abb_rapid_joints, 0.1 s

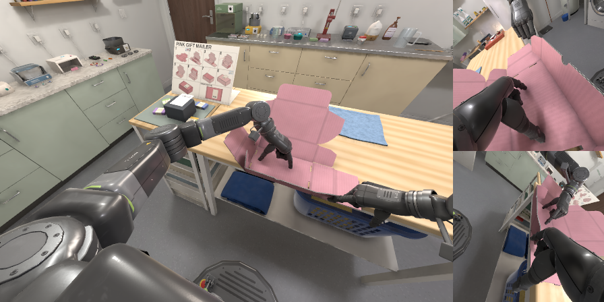R joints 81 70 -91 112 107 -46 -45, 416 -221 874, 8 5 -100, 25 96 7, 72, tips 15 -12 123, 15 105 124, 6 43 74, -10 40 66, -21 39 60. L joints 72 22 -69 71 97 -70 -46, 525 24 862, -8 -2 -100, -5 100 -1, 73, tips 15 15 122, 15 -104 124, 6 -43 74, -10 -40 66, -22 -39 59. Torso joints 266. Base. Head 24 44. Camera 96 31 1355, 61 29 -73, 41 -91 -3
T_ROB_R: MoveAbsJ [81.5,69.7,-90.7,112.1,106.5,-45.5,-45.4], vmax, fine, tool0;
T_ROB_R: g_MoveTo 71.7;
T_ROB_R: Set_thumb [15.1,-12.4,122.8];
T_ROB_R: Set_index [15.0,105.4,123.8];
T_ROB_R: Set_middle [6.2,43.2,74.4];
T_ROB_R: Set_ring [-10.2,40.3,66.2];
T_ROB_R: Set_little [-21.2,39.1,60.0];
T_ROB_L: MoveAbsJ [72.5,22.3,-69.5,70.8,97.3,-70.1,-45.6], vmax, fine, tool0;
T_ROB_L: g_MoveTo 73.2;
T_ROB_L: Set_thumb [15.3,14.6,122.2];
T_ROB_L: Set_index [15.4,-103.7,124.1];
T_ROB_L: Set_middle [6.3,-43.4,73.9];
T_ROB_L: Set_ring [-9.6,-40.2,66.2];
T_ROB_L: Set_little [-21.6,-38.6,59.3];
Set_torso [265.5];
Set_base [0.0,0.0,0.0];
Set_head [24.1,44.0];

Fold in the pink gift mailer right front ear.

T_ROB_R: MoveAbsJ [83.2,65.1,-89.1,107.5,107.3,-48.0,-44.1], vmax, fine, tool0;
T_ROB_R: Set_thumb [15.2,-12.1,122.7];
T_ROB_R: Set_index [14.8,105.6,123.7];
T_ROB_R: Set_middle [6.2,43.1,74.4];
T_ROB_R: Set_ring [-10.2,40.5,66.2];
T_ROB_R: Set_little [-20.7,39.1,59.8];
T_ROB_L: MoveAbsJ [71.9,22.3,-70.0,70.4,96.9,-70.1,-45.9], vmax, fine, tool0;
T_ROB_L: g_MoveTo 57.9;
T_ROB_L: Set_thumb [15.3,5.5,125.2];
T_ROB_L: Set_index [16.0,-91.8,126.9];
T_ROB_L: Set_middle [6.3,-43.6,74.0];
T_ROB_L: Set_ring [-9.7,-40.3,66.4];
T_ROB_L: Set_little [-21.2,-39.2,58.9];
